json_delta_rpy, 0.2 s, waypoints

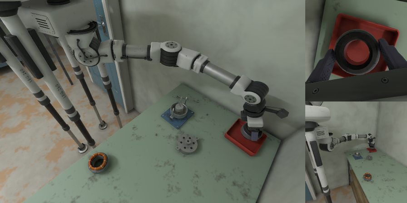R 1014 93 77, 42 7 -91, 12 -99 -2, 79. Base. Camera 751 -406 624, -29 61 -74, 90 44 1

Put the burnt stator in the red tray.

{"arm": {"position": {"x": -3.5, "y": -1.3, "z": -1.0}, "rotation": {"roll": 0.0, "pitch": -0.1, "yaw": 0.0}, "grip": 0.63}, "base": {"forward": 0.1, "left": -0.1, "turn_left": 0.0}}
